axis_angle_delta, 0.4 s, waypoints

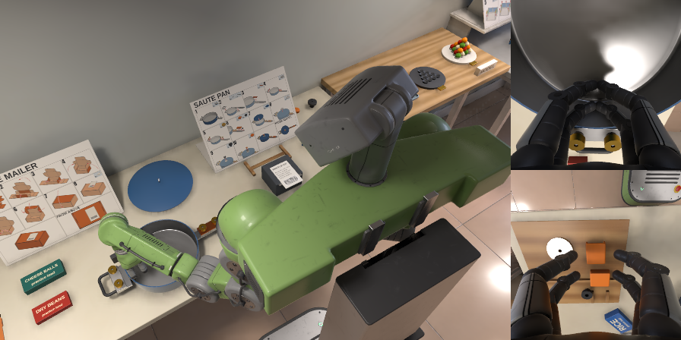R 405 -458 887, 0 0 -100, -3 100 0, 52, tips 18 -34 147, 18 34 146, -18 34 147, -18 -34 147. L 448 457 854, 0 0 -100, -100 -9 0, 0, tips 19 8 146, 18 -5 146, -18 -6 146, -18 6 146. Base. Camera -262 354 2041, 57 -28 -77, -48 -88 -3

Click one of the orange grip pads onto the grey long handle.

right position: 0.0 0.2 0.1; rotation: -1.00 -0.04 -0.01 0.1; gripper: 5.2; thumb: 0.0 0.0 0.0; index: 0.0 0.0 0.0; middle: 0.0 -0.1 0.0; ring: 0.0 0.1 0.0
left position: 0.1 -1.0 0.0; rotation: -0.57 -0.74 0.35 0.1; thumb: 0.0 -0.2 -0.1; index: 0.0 0.4 -0.2; middle: 0.0 0.3 -0.2; ring: 0.0 -0.3 -0.2
base: 0.0 0.0 0.0
